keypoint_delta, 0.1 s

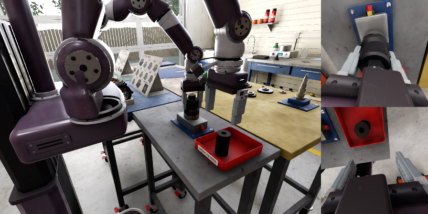R 169 213 428, 0 100 1, 45 1 -89, 91. L 129 296 683, 0 100 0, 99 0 11, 59. Base. Camera 407, -2 40 92, 100 5 0

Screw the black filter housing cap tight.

R500500500 L501500500486499470513499533 B500500500
